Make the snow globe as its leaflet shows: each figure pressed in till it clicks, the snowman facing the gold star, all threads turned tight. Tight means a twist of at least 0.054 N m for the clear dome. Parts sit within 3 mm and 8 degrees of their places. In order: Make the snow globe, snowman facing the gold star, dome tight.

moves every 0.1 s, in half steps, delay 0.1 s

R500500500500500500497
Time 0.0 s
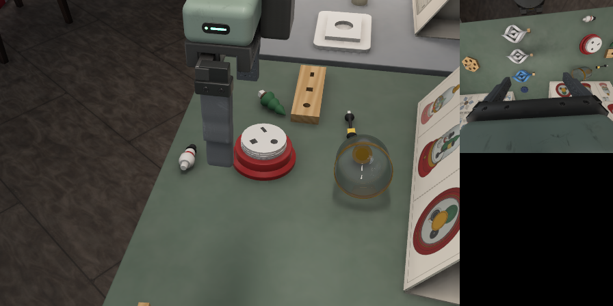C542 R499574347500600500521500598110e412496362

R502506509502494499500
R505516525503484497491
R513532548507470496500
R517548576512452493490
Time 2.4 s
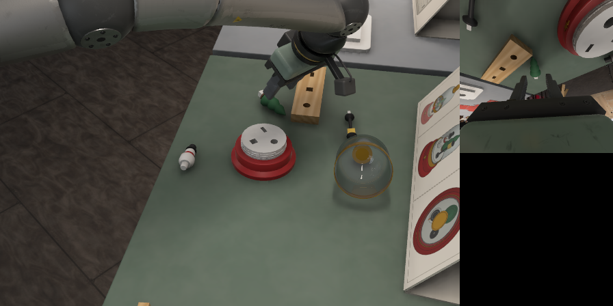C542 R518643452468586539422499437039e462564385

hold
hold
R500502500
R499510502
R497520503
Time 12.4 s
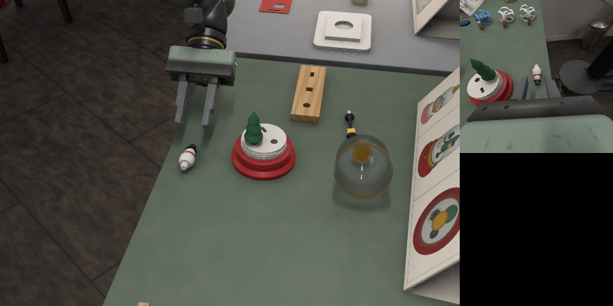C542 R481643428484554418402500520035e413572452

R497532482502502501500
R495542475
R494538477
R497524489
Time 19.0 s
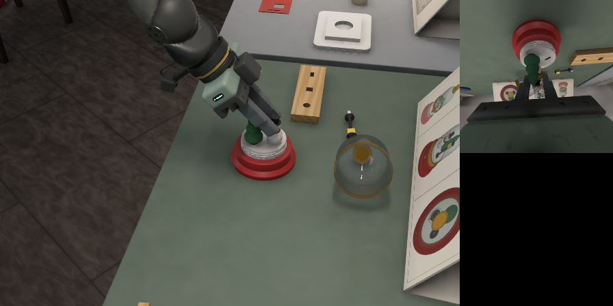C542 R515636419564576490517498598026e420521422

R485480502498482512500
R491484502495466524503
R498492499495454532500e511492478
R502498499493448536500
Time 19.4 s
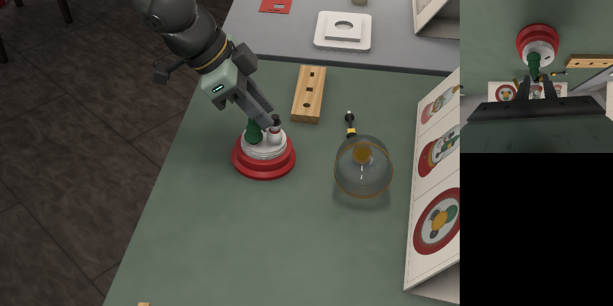C542 R512632419558582497503501600029e418517420

R504500493493446538500
R502500494493450536500
R502500492494464525500
R501500496497478516500
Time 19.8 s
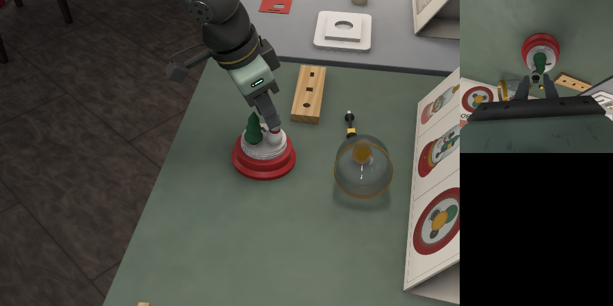C542 R512632419532594510464502593029e424519415

R500500500500488508500
hold
hold
hold
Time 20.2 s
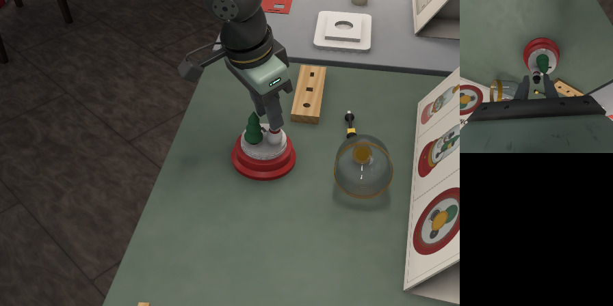C542 R513632418523597512454500589029e427520413

R504512501
R507524504
R507528504
R508524502
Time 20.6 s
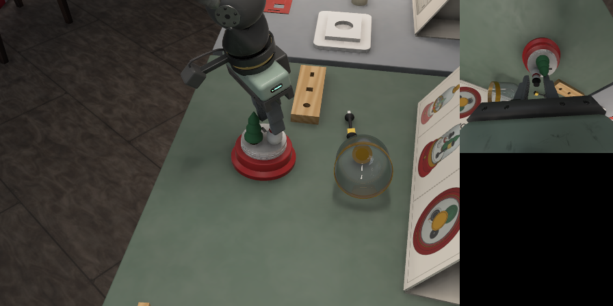C542 R514636419523597512454500589029e429522414

R504514501
hold
hold
hold
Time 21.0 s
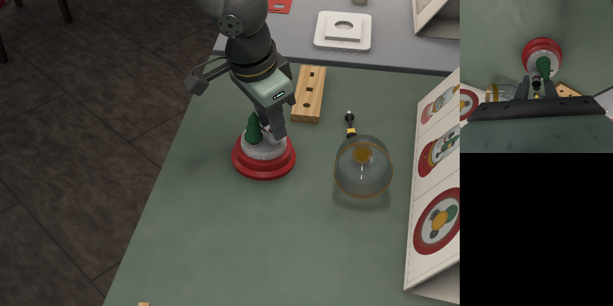C542 R514638419523596512454500589029e431524414

hold
R500500500500500500471
hold
hold
hold
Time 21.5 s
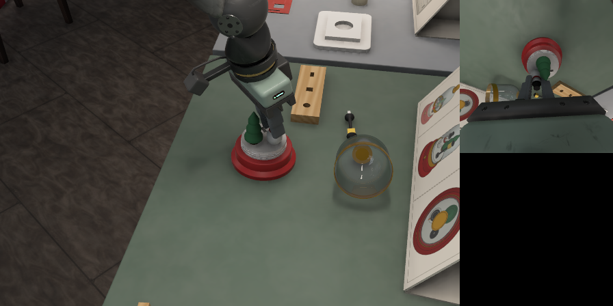C542 R514638419523596512454500589018e431524414

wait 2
R500500500500514500500
R500500500500532500500
R500500500498548499500e476520551
R500500500500562500500
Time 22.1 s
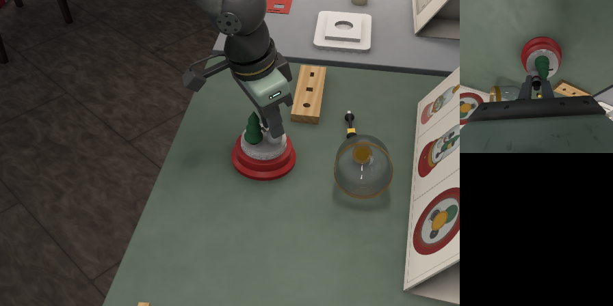C542 R514638419524597510465500593018e429525416

R500500500500568500500
R502500501501566498500
R502500501499554498500
R500500500500538500500e485532535
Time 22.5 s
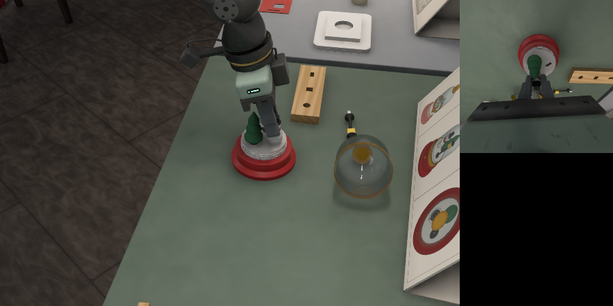C542 R514638419526596497513500599018e424532429

R500500500500520500500
hold
hold
hold
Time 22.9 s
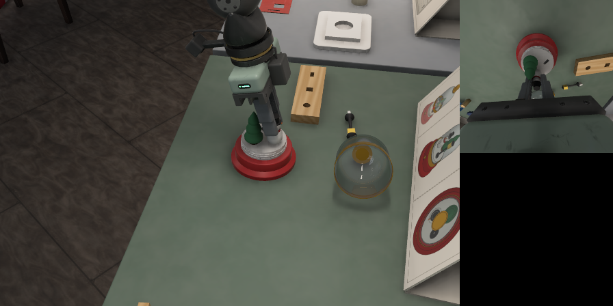C542 R514638419525596492531500595018e422536434

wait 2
R500502500500498500500
R500504500
R500506500
R500510500
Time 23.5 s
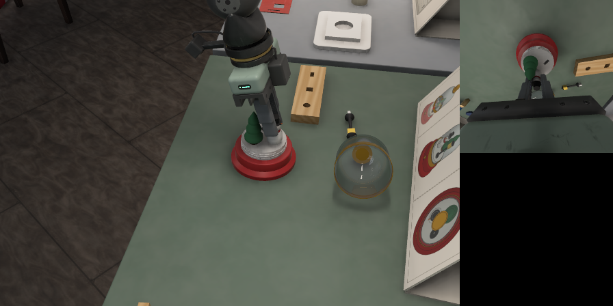C542 R514638419526596492530500595018e422536434

R500512500
hold
hold
R500506500
R499502502500498500510
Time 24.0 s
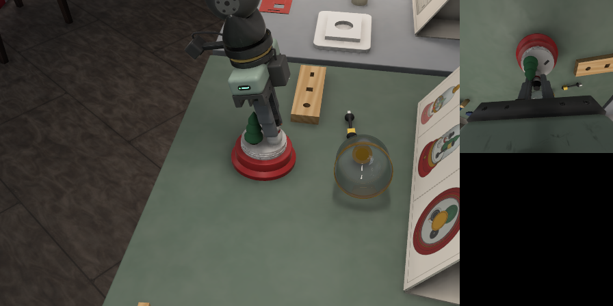C542 R514638419526596492530500595018e422536434

R499500502500498500508
hold
hold
hold
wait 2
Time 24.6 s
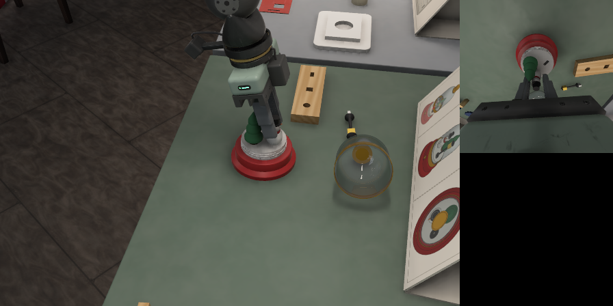C542 R514638419526596492529500596026e422536434

R498490501
R496476501
R491452502
R493436504502504501500
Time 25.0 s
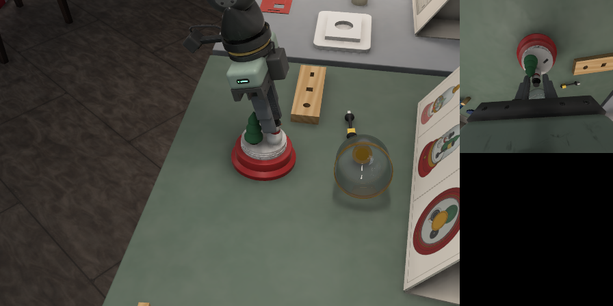C542 R513634419526596492529500596026e421534433

R509450511510520507500
R532480518519536514497
R548508521526548518500
R551526524530552519500
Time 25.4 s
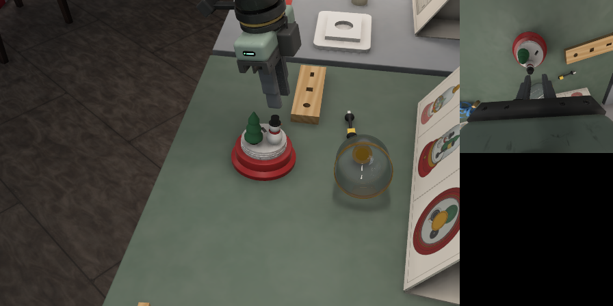C542 R517626423518598498548493588023e422532431

R553532524532554520500e574562468
R555532527532556518500
R556532528532556518500
R557534526532554520500
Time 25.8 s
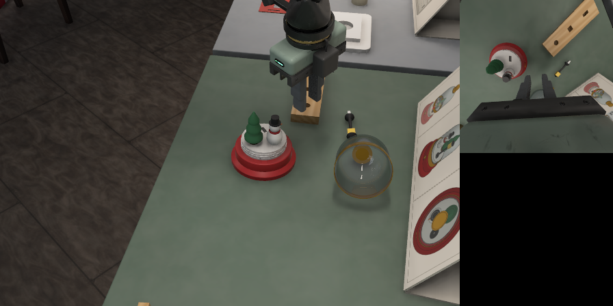C542 R529633428506599516581486557023e438545424

R557532526532554520500
R556530528532556518500
R556528528530554518500
R555528525528550517500
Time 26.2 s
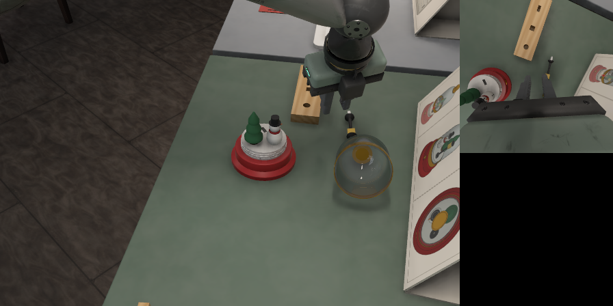C542 R542639434502593536598492516023e452560411

R542520519524538511500
R526512512515524507500
R513504506508512502500
hold
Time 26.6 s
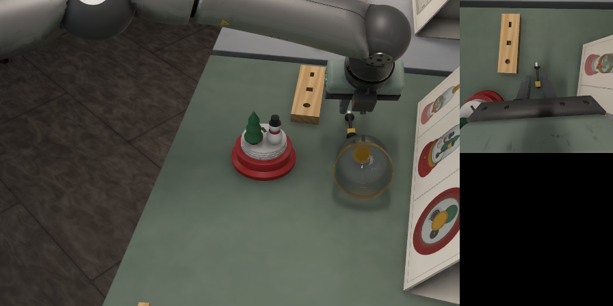C542 R549643438504588548600500491023e458572401

R502500501
hold
hold
R501510502
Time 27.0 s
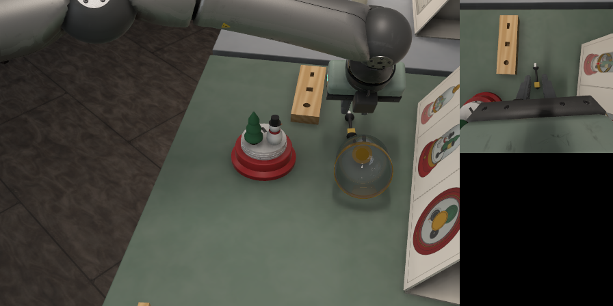C542 R550643437505587549600500490023e459572401

R500522506
R502538509
R500546513
R502540509
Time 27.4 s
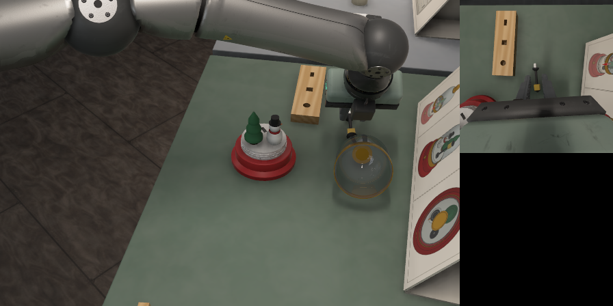C542 R550649439505587549600500490023e459576400

R500526506
hold
R499504502
hold
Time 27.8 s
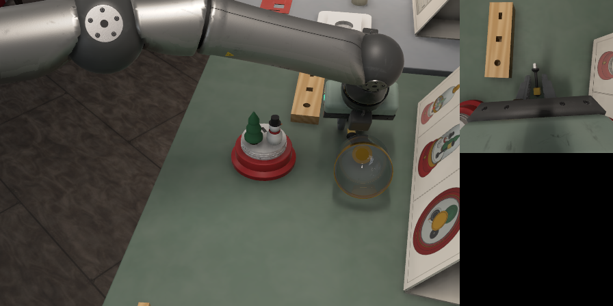C542 R550654440505587549600500490023e460582399

R500500500501500498491
hold
hold
hold
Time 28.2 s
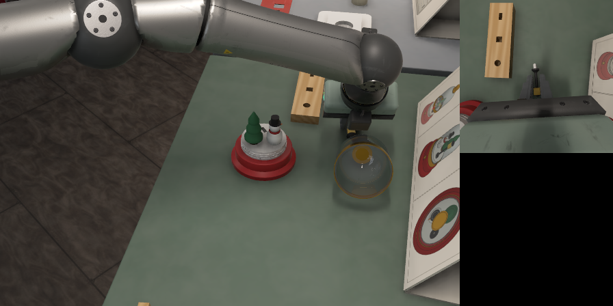C542 R550654440506587549600499490014e460581400

R500500500499500502486
hold
hold
hold
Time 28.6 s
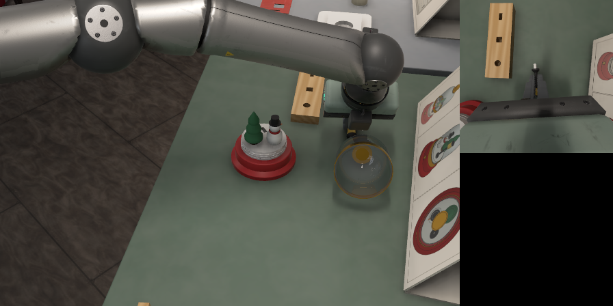C542 R550654440505587549600500490004e460582399

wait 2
R500490500
R498480499498498499500
R483468495482494497500
R468464488464492495500e462434578
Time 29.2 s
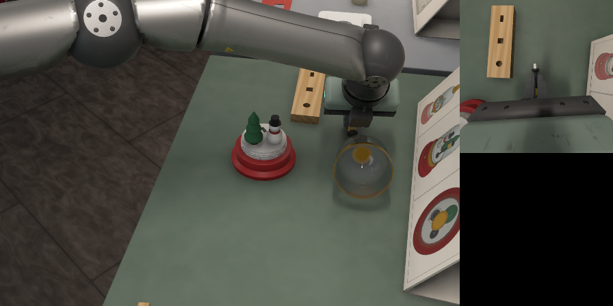C542 R550652440505587548600500491004e460580400

R452466485448490493500
R446478479438486492500
R442478478433484492500
R442476476431486492500
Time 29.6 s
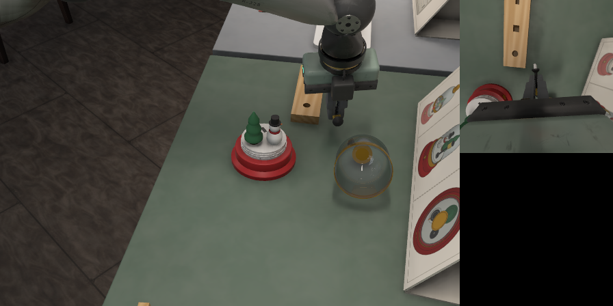C542 R540646437507598516600493500004e448566420

R442474476432486490500
R444474479431486492500e416528585
R444472479431486492500e415544579
R443470481431486492500e414552570
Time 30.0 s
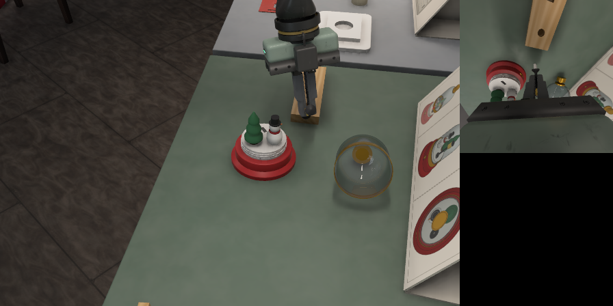C542 R528640432515593468598490516004e431567439

R443466481432486490500e416558562
R446468484434486490500e417568552
R455484489444488493500
R465500491458490494500
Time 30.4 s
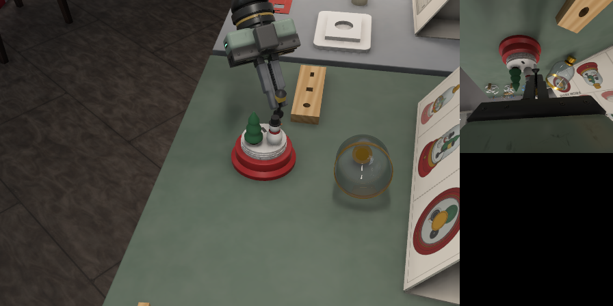C542 R515633427526566429595495531004e412578453

R481512494476494497500
R494516498
R501512498
R500504500
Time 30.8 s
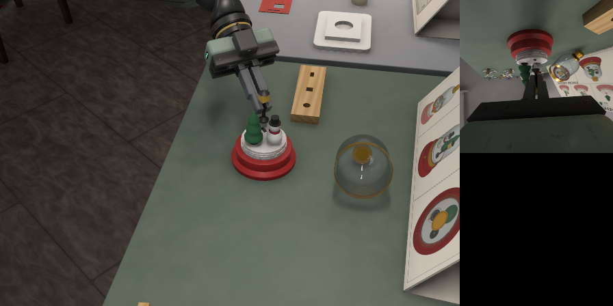C542 R511635426532550419593499536004e405588456

hold
hold
hold
R499502502498500499500
R499504504498500501500
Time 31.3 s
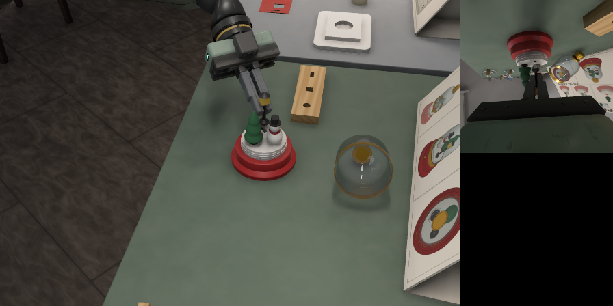C542 R511635426532550419593499536004e405588456

R501506502498500501500
R500506500
R501508498
R500510500
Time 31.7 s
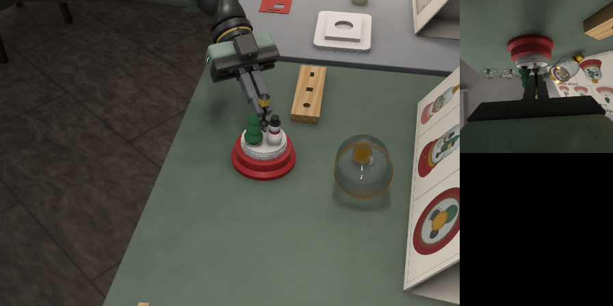C542 R511637427531549418593500536004e406589456

R500510500
R500510500
R500508500
R500508500
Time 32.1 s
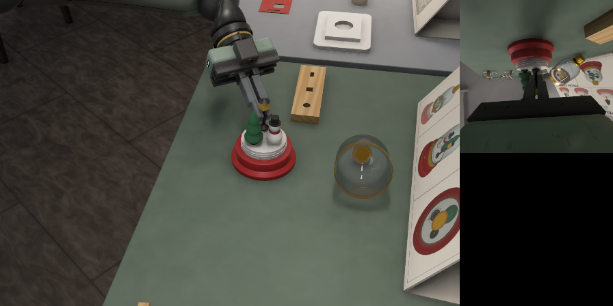C542 R511639426531548418593500536004e406590455

R499508502
R499512502
hold
hold
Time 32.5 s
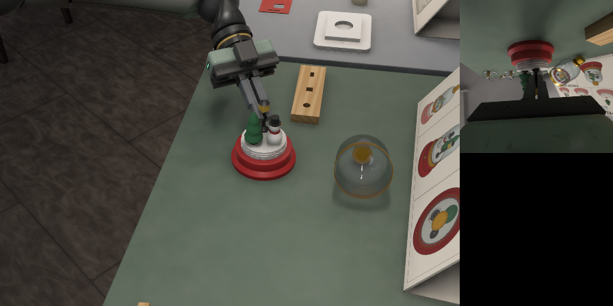C542 R511639426531548418593500536004e406591455

R499506502
R499500502500500500510
R499500502501500498508
hold
R500498500500500500500
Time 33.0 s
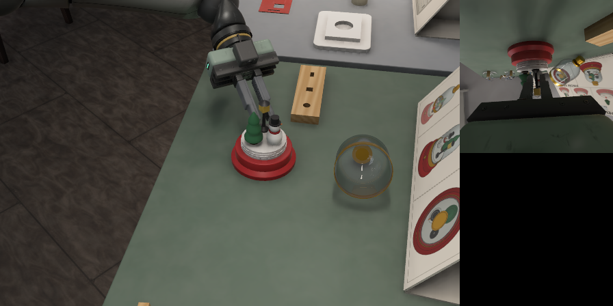C542 R511639427532548418593500536012e406591455

hold
hold
R498494508
R493486517
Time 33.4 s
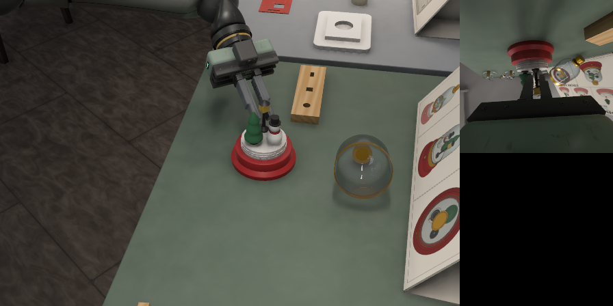C542 R511639427532548418593500536012e406591455

R490466526
R494448527501502502524
R517442499505512510500
R548446465512522516540
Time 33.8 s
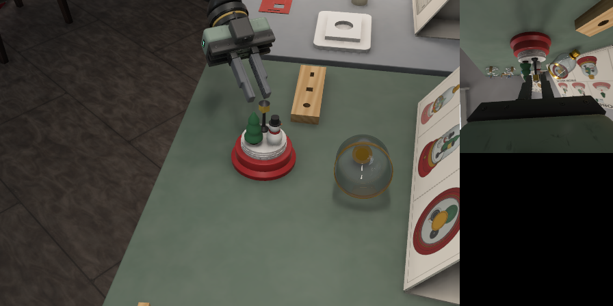C542 R509630432530549418594501534033e405587456

R572466442524528516539
R582488435533528508540
R589506433541528496525
R593518436547528483509
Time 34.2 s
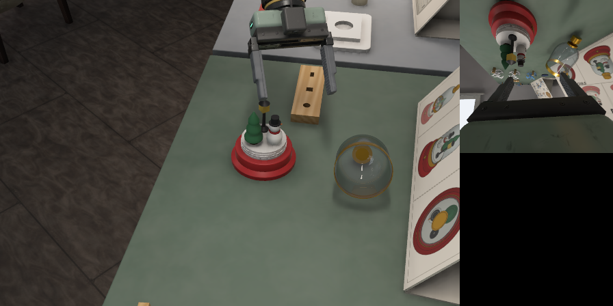C542 R526624420509566426599504515100e430577441

R588524445546526472500e567488422
R577528452539524468500e542494446
R555526469529520473500e521496467
R535518481518512481500
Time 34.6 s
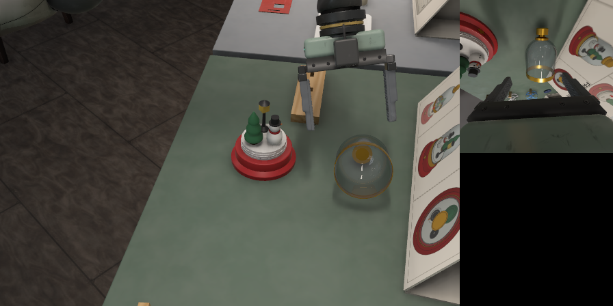C542 R543629408511584447598483494106e447574423

R517510493509506490500
R505504497503502497500
R502500499501500498500
hold
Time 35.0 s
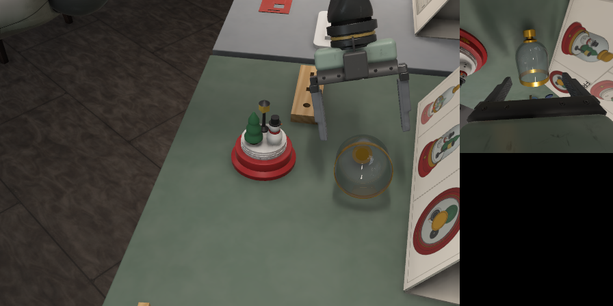C542 R546631406515587452597477488106e449574421

R500500500
hold
R498506499
R499514498
R497526495
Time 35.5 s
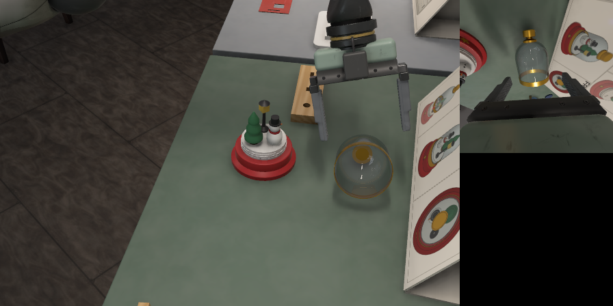C542 R546631406515587452597477489106e448574421

R498540491
R501550490
R506552487
R510544488
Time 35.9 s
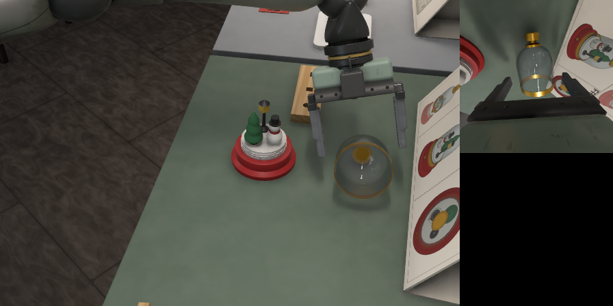C542 R546640405515587452597477488106e448577422

R507530492
R504518495
hold
hold
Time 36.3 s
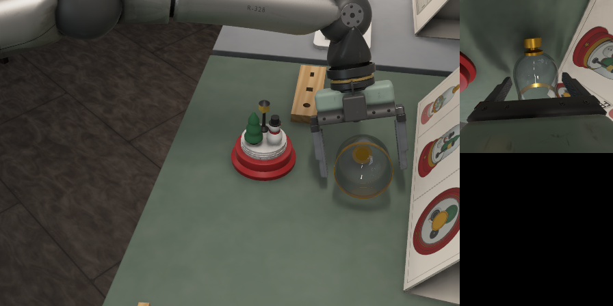C542 R548647403515587452597477489106e450582419

R500500500500498500484
hold
hold
hold
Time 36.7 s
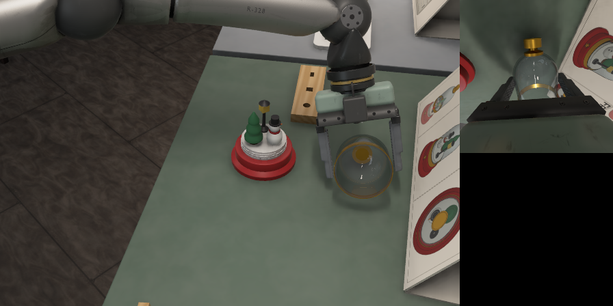C542 R548647403515587452597477489090e450582419

R500498500500500500460
R500498500500500500460
R500500500500500500490
R500500500500500500490
R500500500500500500490
hold
